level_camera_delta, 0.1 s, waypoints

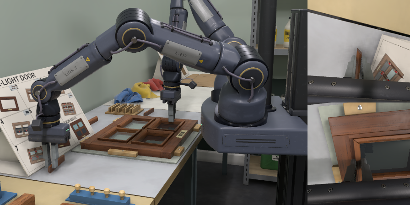R 71 420 1535, 0 100 0, -32 0 -95, 11. L -307 438 1099, 0 100 0, -98 0 18, 11. Base. Camera 460, 0 22 97, 100 1 0

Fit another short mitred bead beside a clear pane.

R500500500500500499510 L500500499500498500489 B501500500
